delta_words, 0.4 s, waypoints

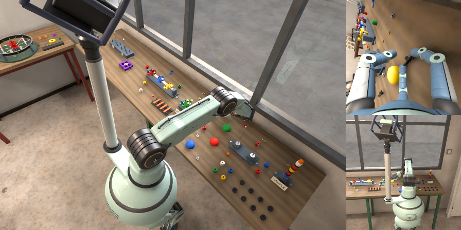R 291 999 902, -54 54 64, 35 84 -41, 37, tips 0 -26 146, 25 12 146, -24 12 146. Base. Camera 1021, 0 76 64, 100 0 0

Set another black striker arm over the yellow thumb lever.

R up 3 close 16t500501500i497500499m504500499 B500500500
